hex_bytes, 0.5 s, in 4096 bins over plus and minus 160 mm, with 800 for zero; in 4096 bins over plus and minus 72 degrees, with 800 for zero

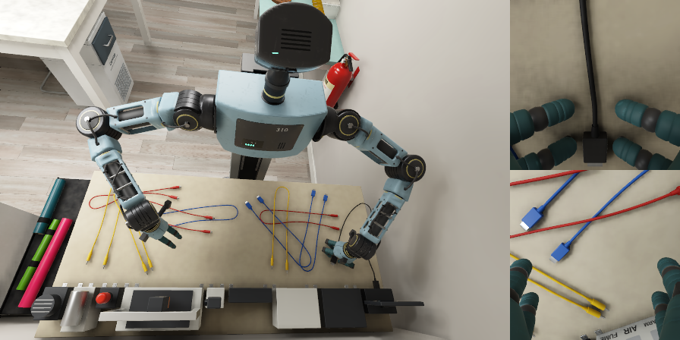R -228 884 182, 0 100 0, 90 0 -44, 112, tips 19 -66 131, 19 66 131, -19 66 131, -19 -66 131. L 469 992 131, 0 100 0, 88 0 -48, 30, tips 19 23 109, 19 -23 109, -19 -23 109, -19 23 109. Base. Camera 984, 11 88 46, 99 -13 0

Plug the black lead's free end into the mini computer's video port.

8008008008008008000008008008008008008008008008008008008008007F6811800800800DC280079980380086380180086980080079F801800800800
